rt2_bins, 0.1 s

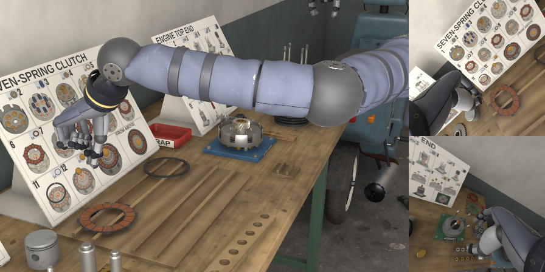R 552 -247 293, 0 0 -100, 100 -3 0, 54, tips 15 12 125, 24 81 126, 6 82 125, -10 40 66, -22 39 59. L 425 727 153, 1 0 -100, -99 -15 -1, 0, tips 15 -38 125, 17 -49 125, 6 -44 73, -10 -40 65, -22 -39 59. Base. Camera -293 1191 532, 64 -67 -37, -73 -69 0

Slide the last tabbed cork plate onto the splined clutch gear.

0 128 128 128 128 128 128 111 128 128 128 128 128 128 128 128 128 128 128 128 128 128 128 128 128 125 128 128 128 254 128 128 128 128 128 128 128 128 128 128 128 128 128 128 128 128 128 128
